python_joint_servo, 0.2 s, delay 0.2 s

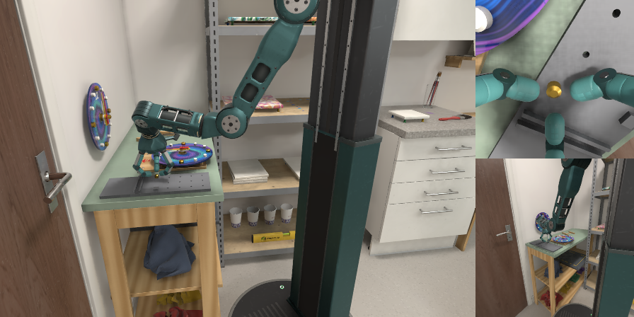R joints 34 22 78 -38 -88 -109, 409 -302 882, -1 0 -100, 30 95 0, 31, tips 0 -24 136, 20 12 137, -21 12 136. Torso joints 772. Base. Camera 582 684 1330, -41 -83 -38, -89 45 0
arm.servo_j([0.590, 0.378, 1.365, -0.670, -1.528, -1.900])
arm.gripper.move(0.031)
arm.move_thumb(0.000, -0.024, 0.136)
arm.move_index(0.020, 0.012, 0.137)
arm.move_middle(-0.021, 0.012, 0.136)
torso.move(0.772)
base.move(0.000, 0.000, 0.000)

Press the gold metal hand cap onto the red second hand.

arm.servo_j([0.593, 0.375, 1.359, -0.668, -1.519, -1.893])
arm.gripper.move(0.030)
arm.move_thumb(0.000, -0.021, 0.136)
arm.move_index(0.018, 0.011, 0.137)
arm.move_middle(-0.019, 0.011, 0.136)
